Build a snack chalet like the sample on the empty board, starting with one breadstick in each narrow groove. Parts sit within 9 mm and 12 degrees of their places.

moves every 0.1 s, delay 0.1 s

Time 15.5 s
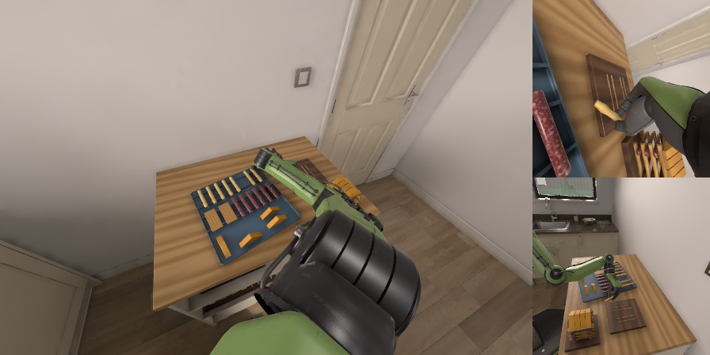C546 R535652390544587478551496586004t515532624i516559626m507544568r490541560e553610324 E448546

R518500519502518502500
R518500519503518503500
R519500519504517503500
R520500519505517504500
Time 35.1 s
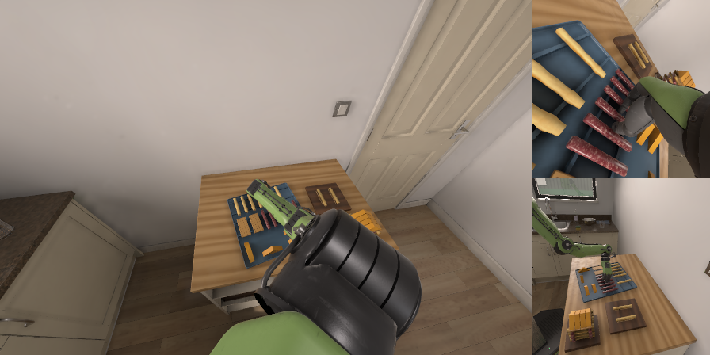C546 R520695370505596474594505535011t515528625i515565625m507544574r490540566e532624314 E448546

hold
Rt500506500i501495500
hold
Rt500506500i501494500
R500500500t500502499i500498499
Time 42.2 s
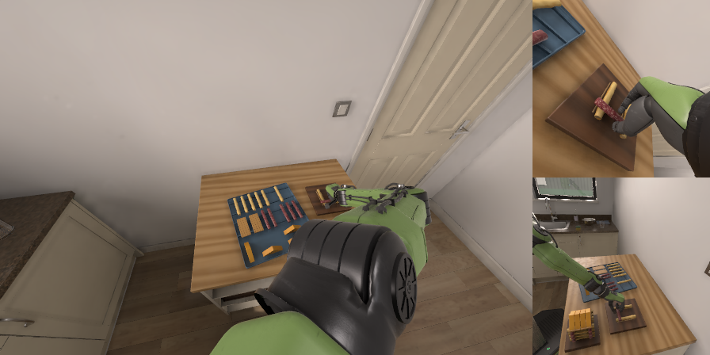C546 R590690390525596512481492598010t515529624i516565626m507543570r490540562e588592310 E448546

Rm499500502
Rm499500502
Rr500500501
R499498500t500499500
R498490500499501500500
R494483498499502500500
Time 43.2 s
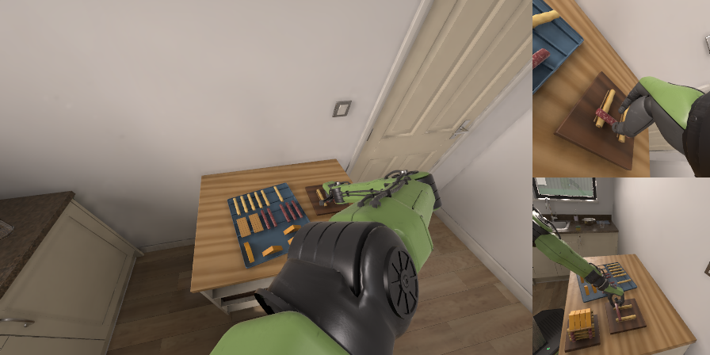C546 R582684388527596511488492599011t515528624i515565626m506543574r490540566e590583315 E448546

R468500490506517502500
R472501491505517503500
R475502493504517503500
R476502494503517503500
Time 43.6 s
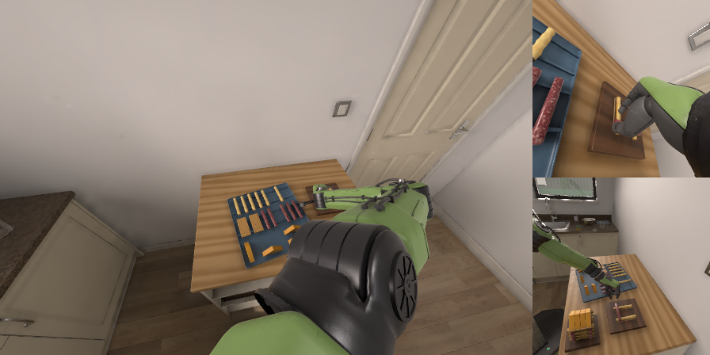C546 R569684384528595512510484598011t515528624i515565626m506543574r490540566e588590312 E448546

R477502494503517503500
R478501495502517503500
R479501495501518503500
R480501495500518502500
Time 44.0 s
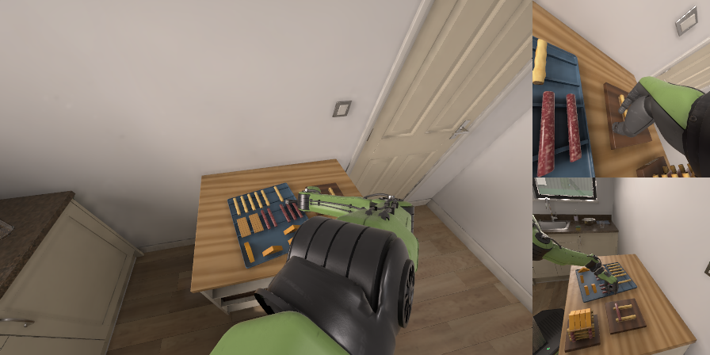C546 R560684382526596510535481592011t515528624i515565626m506543574r490540566e583602308 E448546

R480501495499517502500
R480501496499517502500
R480501496498518502500
R481501496497518501500
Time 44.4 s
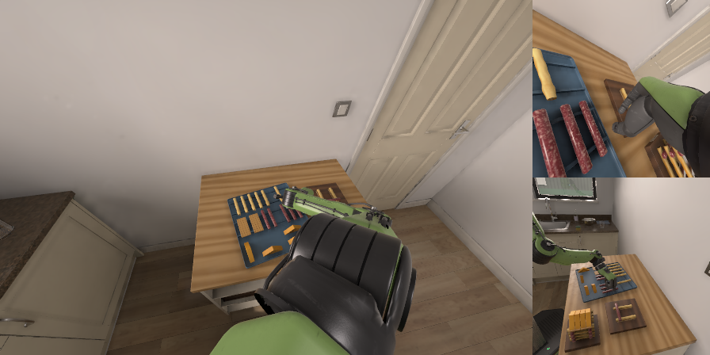C546 R551685379524597503557483580011t515528624i515565626m506543574r490540566e573612308 E448546

R481501496496517501500
R481501496496517501500
R480501495495517501500
R478501495494517501500
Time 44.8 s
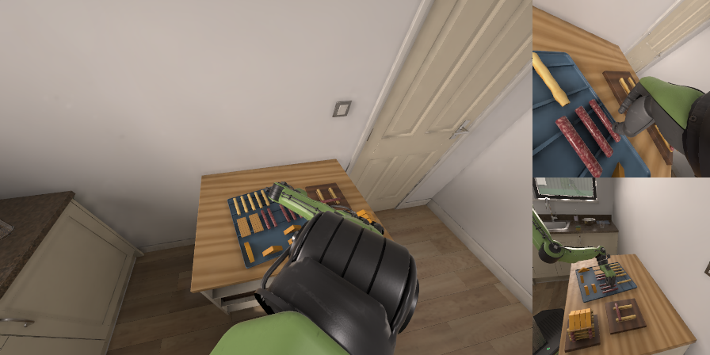C546 R543686377522597492576488564011t515528624i515565626m506543574r490540566e560619310 E448546

R476501495494516501500
R475501495495516502500
R476501494495514502500
R480501495496511501500
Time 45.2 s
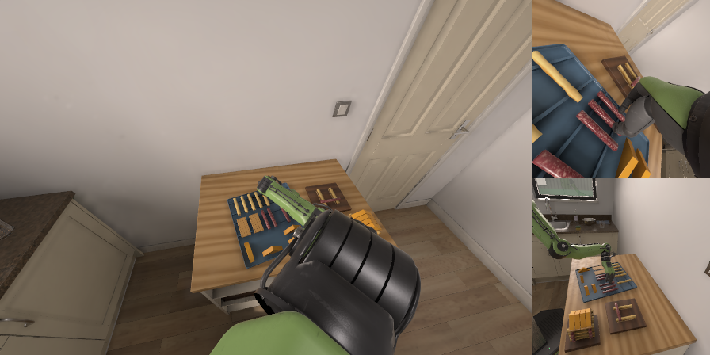C546 R533686375516596479589495545011t515528624i515565626m506543574r490540566e545622314 E448546

R488501497498506501500
hold
R500500499
hold
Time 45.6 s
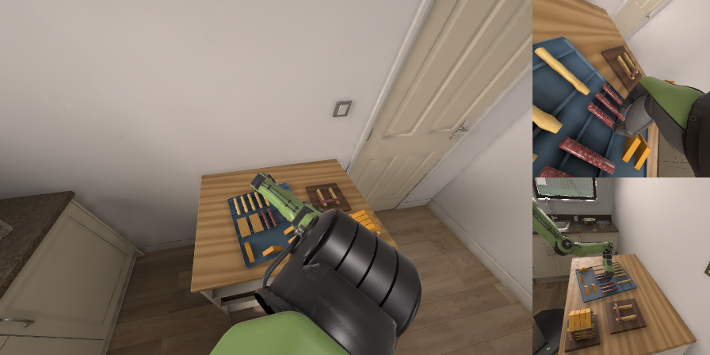C546 R527686373512596474593497536011t515528624i515565626m506543574r490540566e538622316 E448546

R500501500
R501505500
R502510499500500501500
R502513498
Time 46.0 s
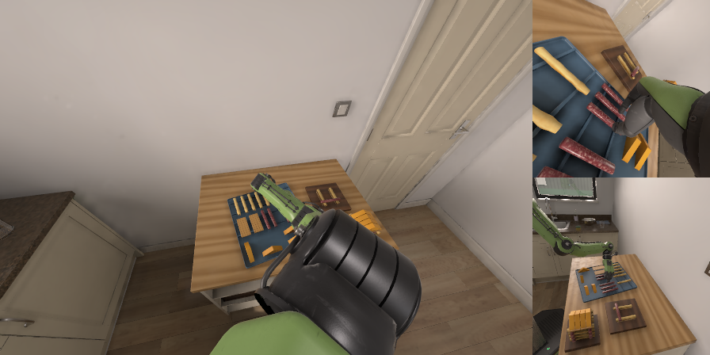C546 R528687373512596474593498536011t515528624i515565626m506543574r490540566e538622316 E448546

R501514499500500502500
R500512500
R500510500501500501500
R500507500501500501500
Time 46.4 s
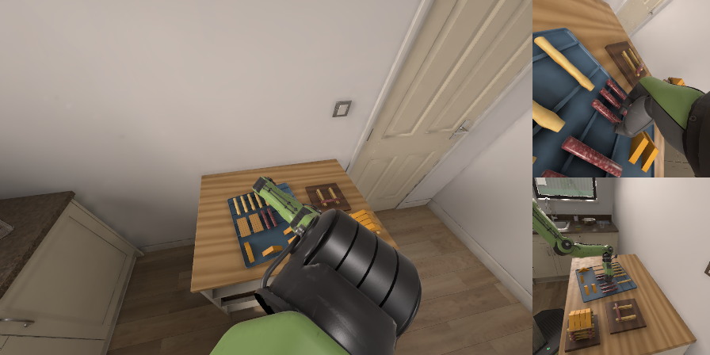C546 R528693373510596474593500536011t515528624i515565626m506543574r490540566e536623315 E448546

R500506499
hold
R500501500
R500500500
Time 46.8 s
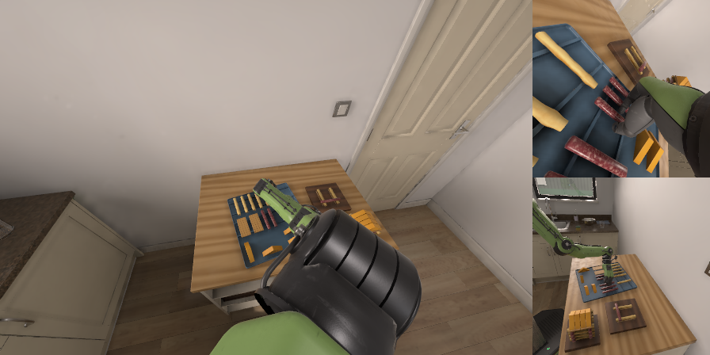C546 R528695373509596475593500536011t515528624i515565626m506543574r490540566e536623315 E448546

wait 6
Rt500505500i501494500
hold
Rt500505500i501493500
Rt500505500
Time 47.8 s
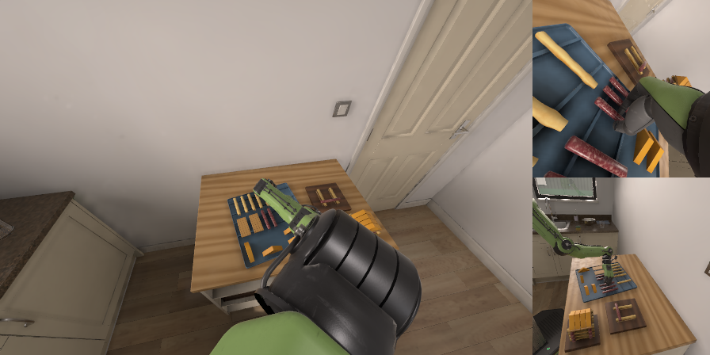C546 R528695373509596475593500536005t515532625i516560626m506543574r490540566e536623315 E448546

Rt500503499i500496499
R500501500t501506498i501494497m500500498r500500497
Rm500500497
Rt501508498i501493498m500500497r500500497
Rm500500497r500500497
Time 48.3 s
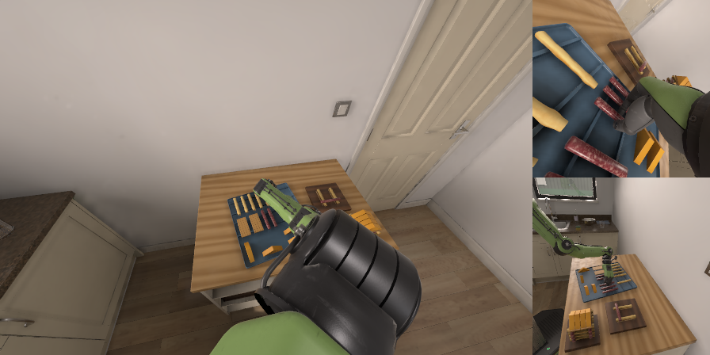C546 R528695373509596475593500536003t515533624i516558625m506544572r490540564e536623315 E448546

Rm500500497r500500497
hold
R500495500i501492498m500500497r500501498
R501486500500499498500
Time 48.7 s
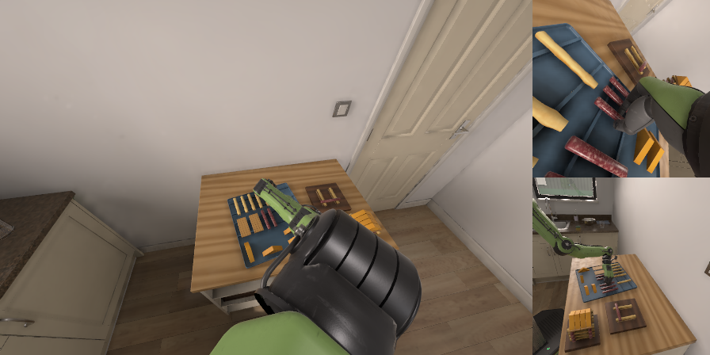C546 R528695373509596475593500536003t515533624i516559626m506544569r490540560e536623315 E448546

R507481504500495497500
R518483510500489497500
R525487515501484497500
R527492515502482497500
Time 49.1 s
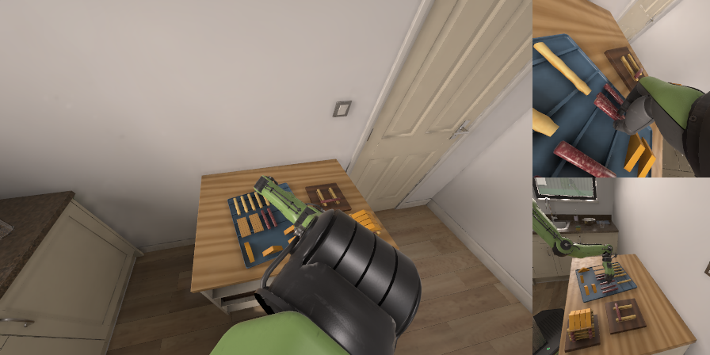C546 R532689375514596476590497543003t515533624i516558626m506544567r490541559e541622315 E448546

R525496514503482498500
R523498513503482498500
R521498512503482498500
R520498511503483498500
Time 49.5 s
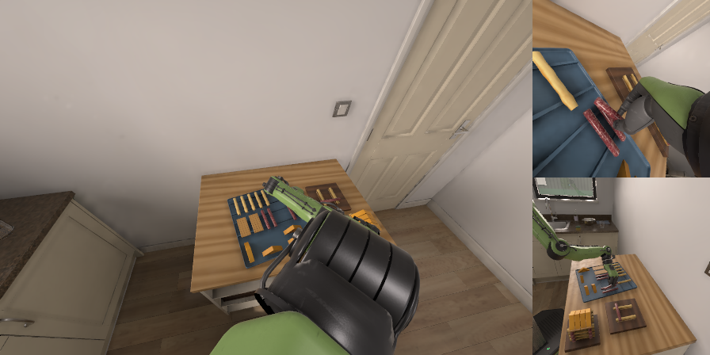C546 R542687381523596484576492564003t515533624i516558626m506544567r490541559e553620314 E448546

R519498510503483498500
R519498510503482498500
R518499510502482498500
R518499510502482498500
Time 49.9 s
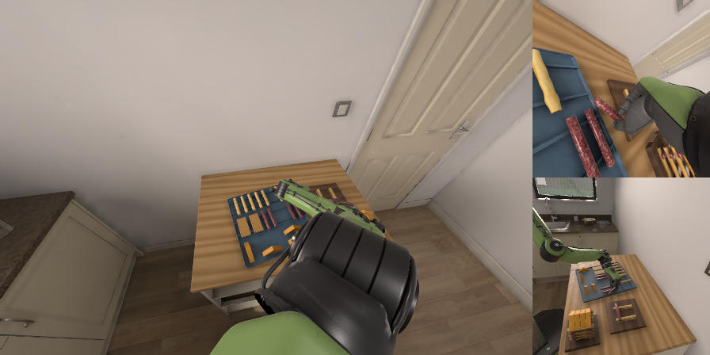C546 R551686386529596494558487581003t515533624i516558626m506544567r490541559e564615312 E448546

R518499510501482498500
R519499510501482497500
R519499510501482497500
R520499510501482498500
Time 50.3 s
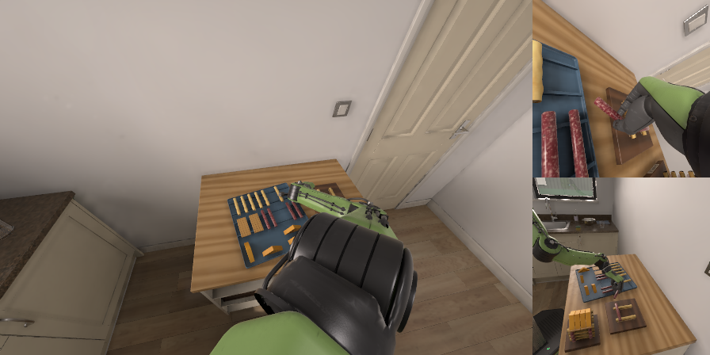C546 R559686391533594504534484593003t515533624i516558626m506544567r490541559e573609311 E448546

R521499511500482498500
R522498512500483498500
R524498514500483498500
R528498515499482499500
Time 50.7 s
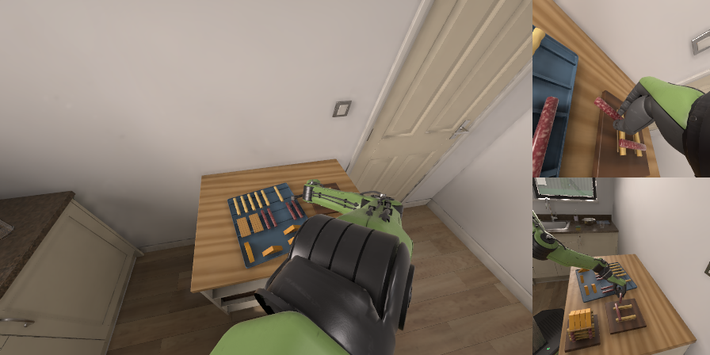C546 R567686396533593513509483598003t515533624i516558626m506544567r490541559e580602312 E448546

R531497517500483500500
R532497518501487501500
R529497518502491502500
R524498514502495502500
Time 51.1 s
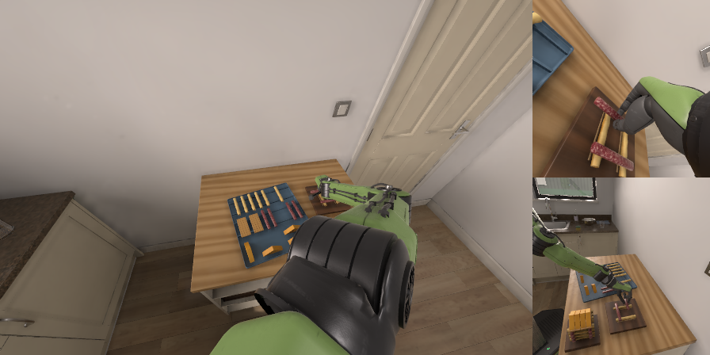C546 R580685403530593520486483598003t515533624i516558626m506544567r490541559e582597314 E448546

R516499510502497501500
R507500505
hold
hold
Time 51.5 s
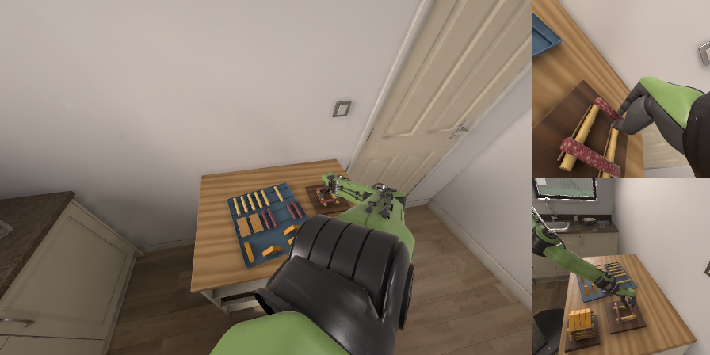C546 R587685407527593524481481596003t515533624i516558626m506544567r490541559e580598315 E448546

hold
hold
R500505502501500500500
R499510503501499500500
R498512502501499500500
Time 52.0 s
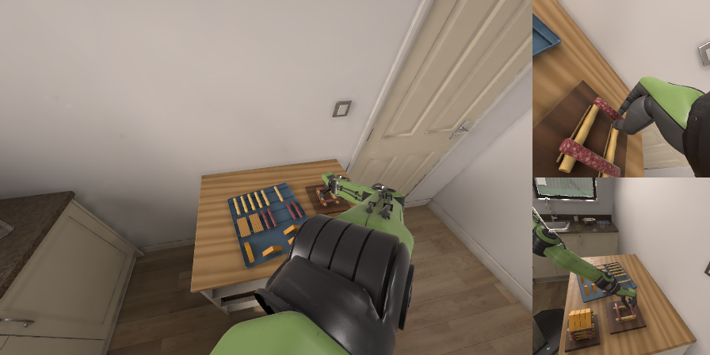C546 R587685407527593525481480596003t515533624i516558626m506544567r490541559e579599315 E448546

R498510501
R499508500
R500506500
hold
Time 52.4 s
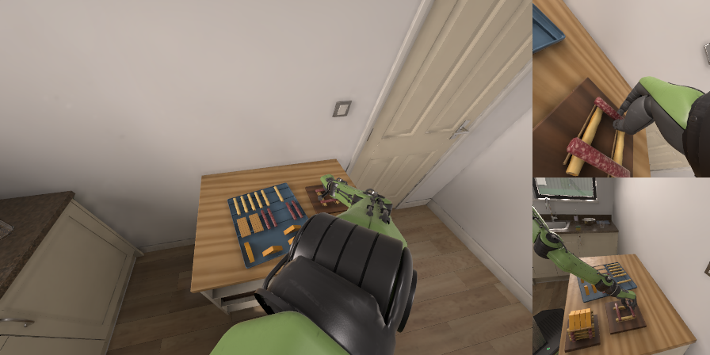C546 R586690408527593526480479596003t515533624i516558626m506544567r490541559e574605315 E448546

hold
hold
Rt500504499i500496499
Rt501500500i500499500
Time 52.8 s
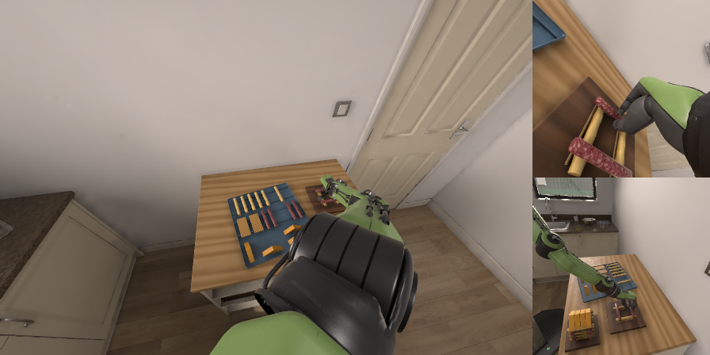C546 R586691408527593526480479596003t515533624i516558626m506544567r490541559e573605316 E448546

Rt500498500i500501500
Rt500497500i500503500
Rt500497500i500504500
Rt500496500i499506500m500500502r500500502
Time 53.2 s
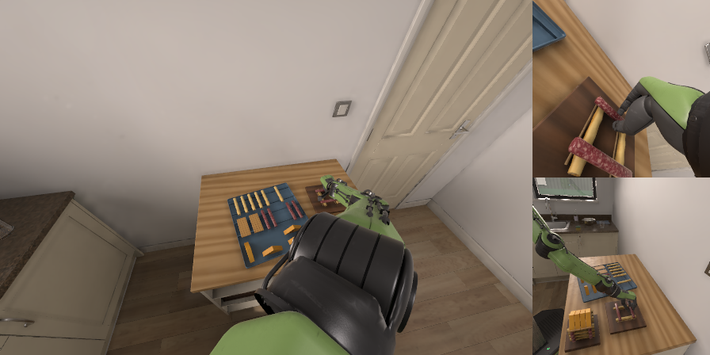C546 R586690408527593526480479596007t515530625i516560626m506544567r490541559e573605316 E448546

Rt500499500m500500505r500499504
Ri499502499m500500505r500499505
Rm500499503r500499504
Rm500500502r500500503
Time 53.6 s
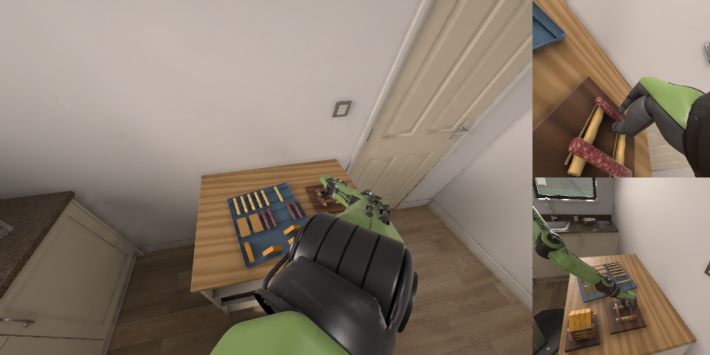C546 R586690408527593526480479596011t515528625i515565626m506544571r490540564e573605316 E448546

Rm500500502
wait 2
R498490500t500499500i500501500m500500501
R494481499499500501500
R482475499499503502500i500501500
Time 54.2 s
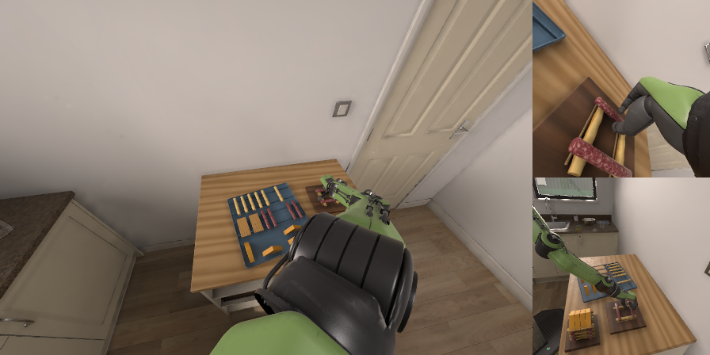C546 R586689408527593526481479596011t515529625i515565625m506543574r490540566e574604315 E448546

R470476497500506504500
R461478496502511505500
R460483496503514506500
R463487496504516507500
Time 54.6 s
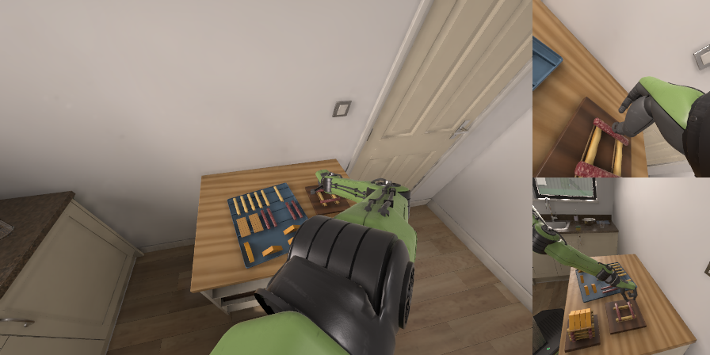C546 R575680407525594524490478597012t515528625i515566625m506543574r490540566e582594316 E448546

R468489497504516507500
R472491497504515508500
R475492498504515508500
R476492498504515509500
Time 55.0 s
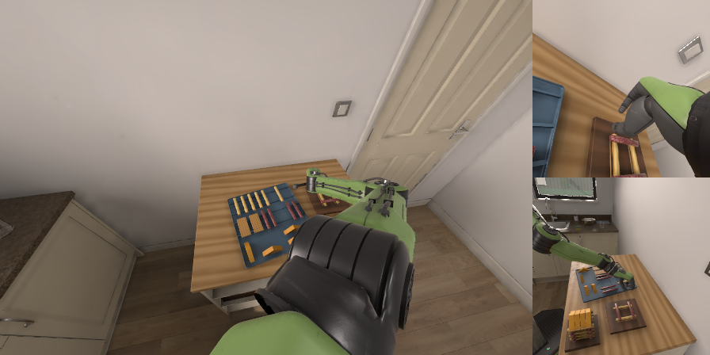C546 R562675406520595524514472595012t515528625i515566625m506543574r490540566e581595317 E448546

R476492498504515509500
R477493498504515509500
R478493498503515510500
R479493498503515510500
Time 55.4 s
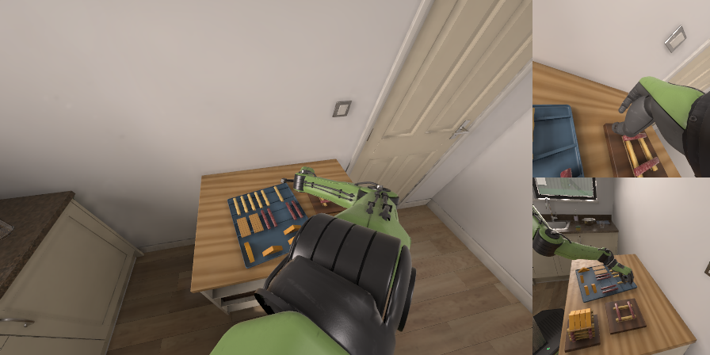C546 R552671405513596526538471588012t515528625i515566625m506543574r490540566e576600317 E448546

R479493498503515510500
R479493498503515510500
R479492499503515509500
R479493498502515509500
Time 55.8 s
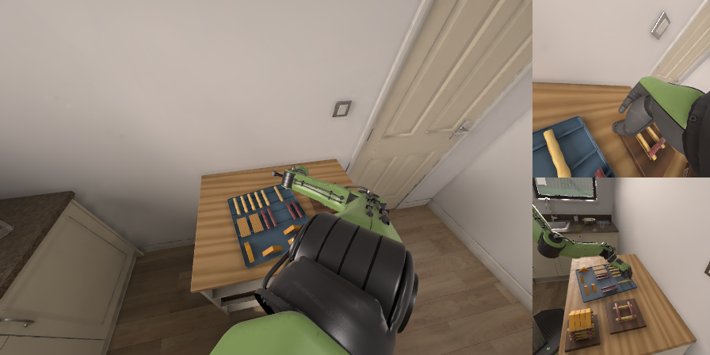C546 R542669405505596528560474576012t515528625i515566625m506543574r490540566e571606317 E448546

R480493498502515510500
R479493498502515510500
R479492498502515510500
R479493498502515510500
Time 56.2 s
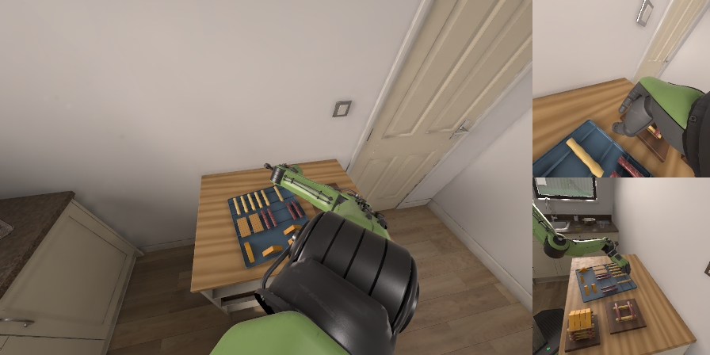C546 R534666404499595531578482560012t515528625i515566625m506543574r490540566e563610319 E448546

R479493498502514510500
R479493498501514509500
R481494498501513508500
R488496499501508505500
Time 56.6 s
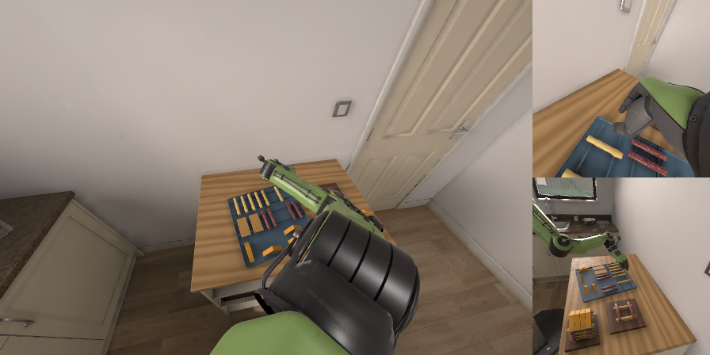C546 R524662403492594534591493542012t515528625i515566625m506543574r490540566e554614320 E448546

hold
R500500500500500500500
hold
hold
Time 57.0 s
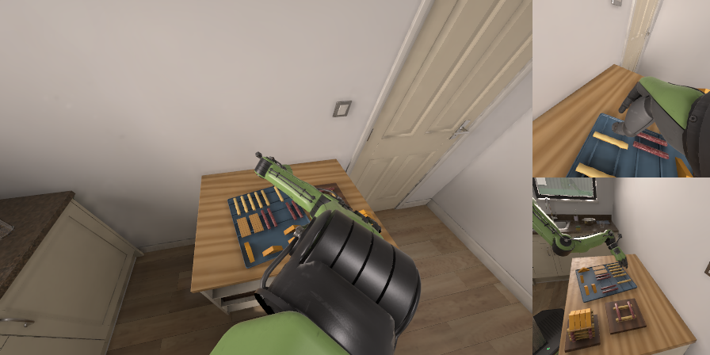C546 R521662403490593535594497535012t515528625i515566625m506543574r490540566e551614321 E448546

R499504500e500504500
R499511500e500511500
R500520500e500519500
R500526500e499523499
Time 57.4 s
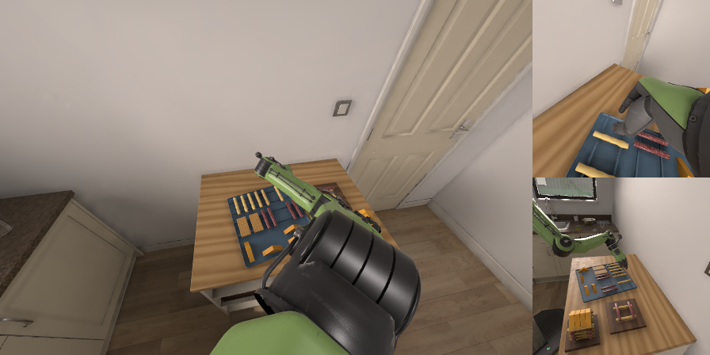C546 R521662403490593535594497535012t515528625i515566625m506543574r490540566e551614321 E448546

R500530500e499525499
R499527500e499524499
R499524500e500523500
R499522500e500523500
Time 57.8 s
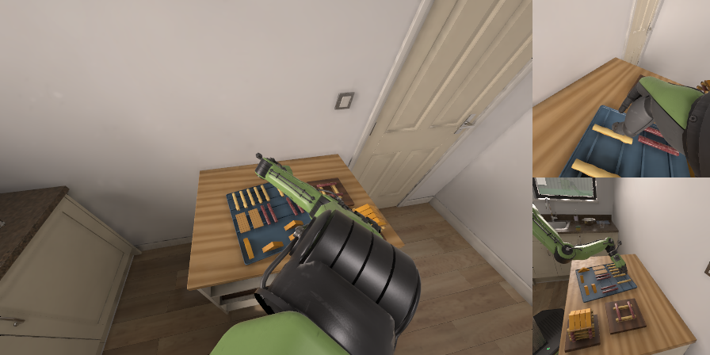C546 R522663403489593535593497535012t515528625i515566625m506543574r490540566e551615320 E448546

R500524500e500523500
R500522500e500523500
R500516500e501520501
R499507500
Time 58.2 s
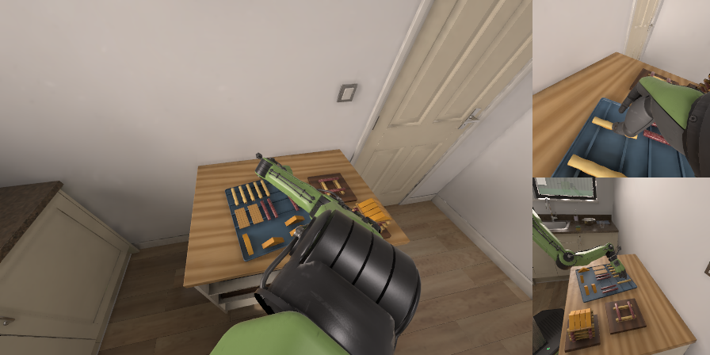C546 R522663403490593535593497535012t515528625i515566625m506543574r490540566e551615320 E448546

hold
hold
hold
hold
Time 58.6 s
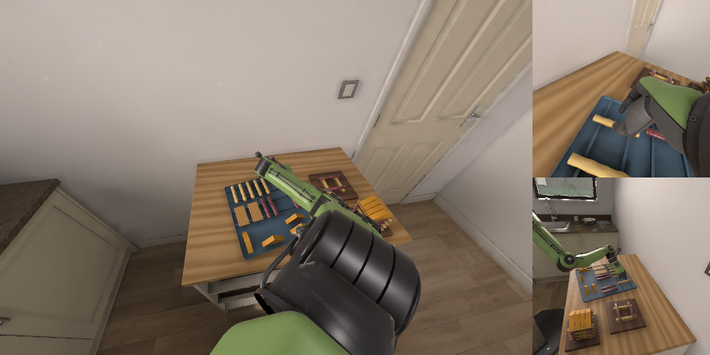C546 R521661403490593535593497535012t515528625i515566625m506543574r490540566e551614321 E448546

R501506500499500500500
R502512500499501501500
R502515500499500501500
R501515500499500501500
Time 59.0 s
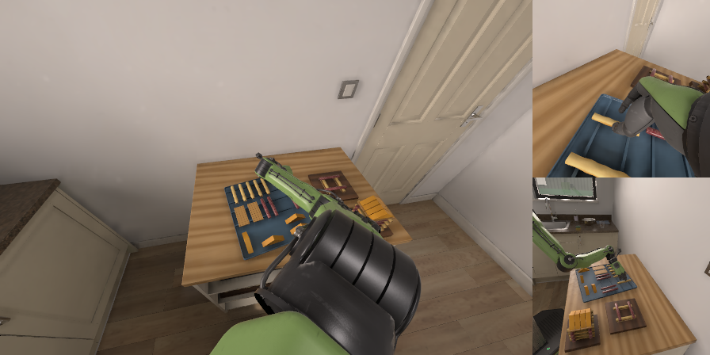C546 R522664403490593534594498535012t515528625i515566625m506543574r490540566e550615320 E448546

R500513499498500501500
R499510500
R500507500
R500506500
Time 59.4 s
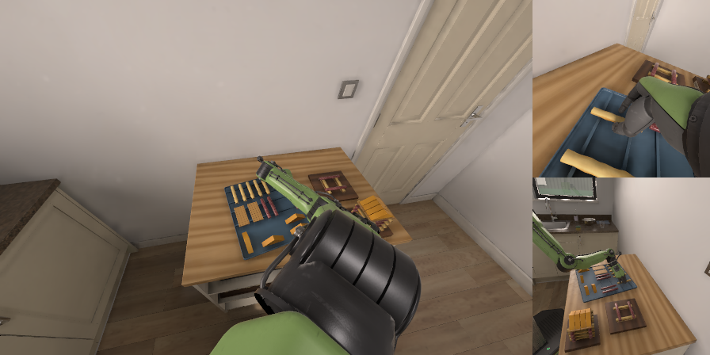C546 R522669403488594532594500535012t515528625i515566625m506543574r490540566e549616320 E448546

R500504500500500500500
hold
hold
hold
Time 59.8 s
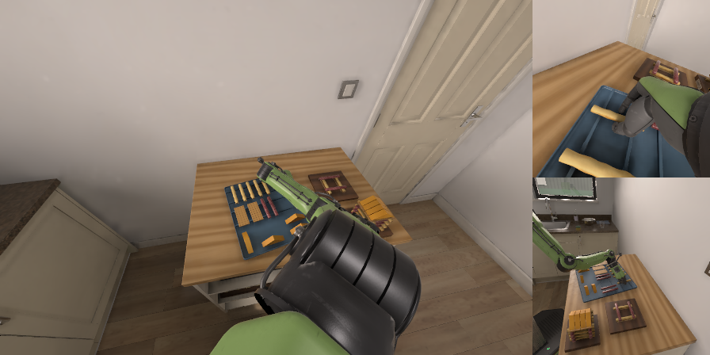C546 R522671403487594532594501535012t515528625i515566625m506543574r490540566e548617319 E448546

Rt500506500i500495500
hold
Rt500506500i500495500
Rt500504500i501495500
Rt500504499i500496499m500500499r500500499
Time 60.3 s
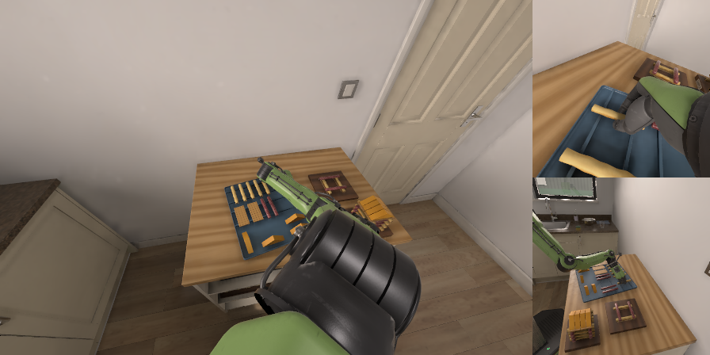C546 R522671403487594532594501535004t515533625i515562626m506543574r490540566e548617319 E448546

Rt501506498i501495498m500500497r500500497
Rt500508498i501493498
Rm500500497r500500497
Rm500500497r500500497
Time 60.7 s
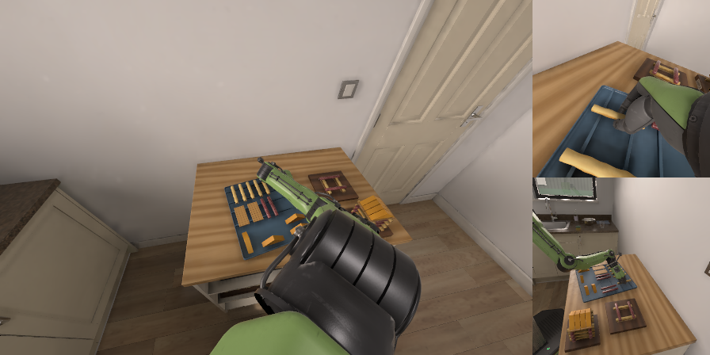C546 R522671403487594532594501535003t515534625i516561625m506543572r490540563e548617319 E448546

Rt501507498i501493498m500500497
hold
R500498500m500500497r500501498
R500492500e500493500
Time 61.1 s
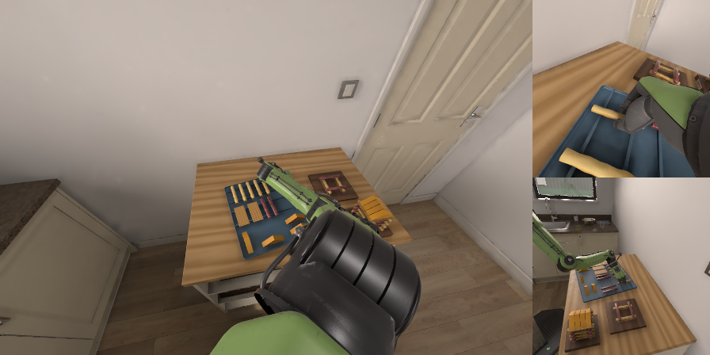C546 R522671403487594532594501535002t515535625i516561626m506544568r490541560e548617319 E448546

R500484499500500500500e500485500
R500476499e501478500
R500472499e501475500
R501472500e501476501
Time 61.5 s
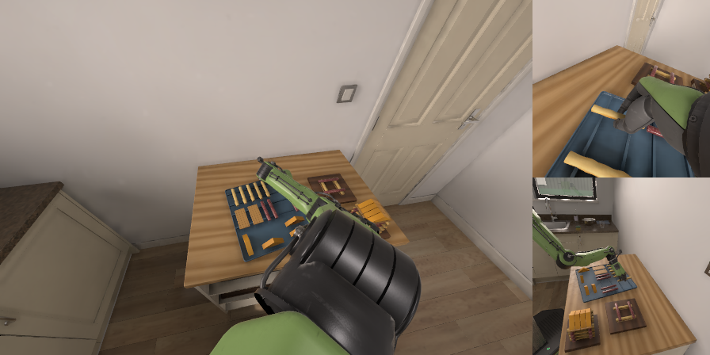C546 R522670403488594532594500535002t515535625i516561626m507544566r490542559e549618320 E448546

R501475500e501476500
R500476500e500477500
R500477500e500477500
R500477500e500477500
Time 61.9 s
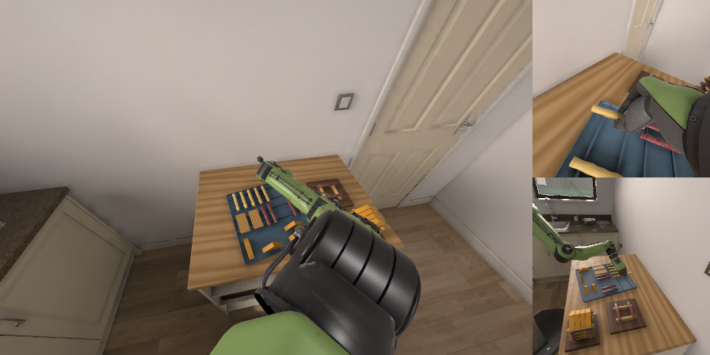C546 R522669403488594532594500535002t515535625i516561626m507544566r490542559e549617320 E448546

R500480499e500478499
R500487499e499484499
hold
hold
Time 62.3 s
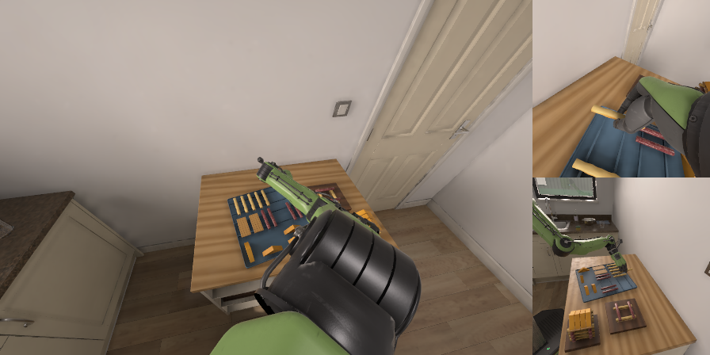C546 R522671403488594532594500535002t515535625i516561626m507544566r490542559e549617320 E448546

hold
hold
hold
R509500500501500498500
R520502500501501497500
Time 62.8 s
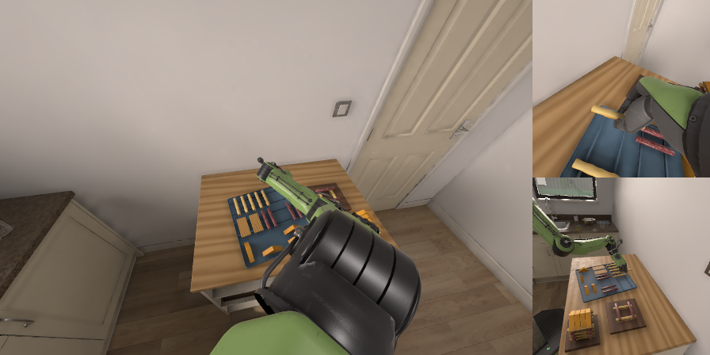C546 R522671403488594532594500535002t515535625i516561626m507544566r490542559e548617319 E448546

R534505499502502494500
R544507498503502493500
R551508497503502492500
R553508496503502492500
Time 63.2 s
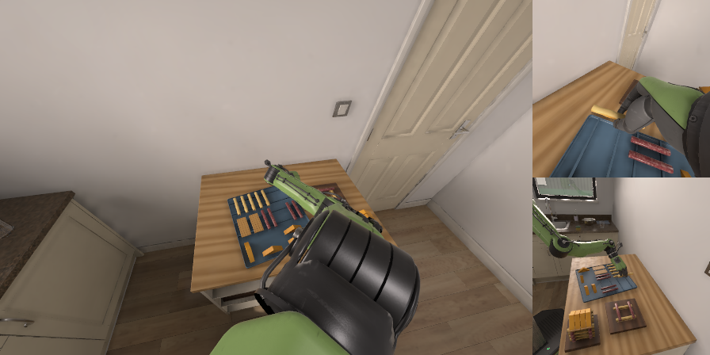C546 R535673403495594534594493533002t515534625i516560626m507544566r490541559e556615318 E448546

R554507496502503492500
R554508497502503492500
R554508497503503494500
R555508497503504494500
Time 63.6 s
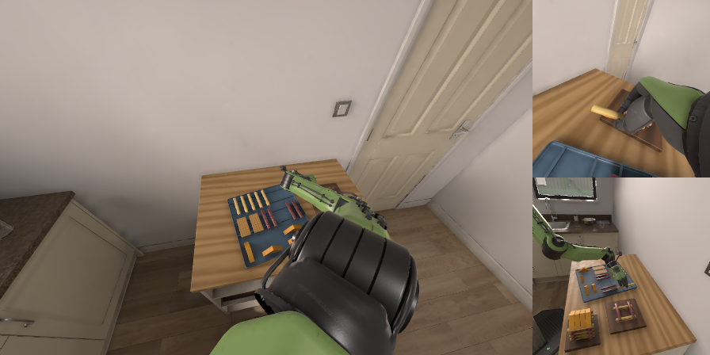C546 R557676402507592538594481530002t515534625i516560626m507544566r490541559e566610317 E448546

R555508497503504495500
R554507497503504496500
R550507497503504498500
R545506497503504499500
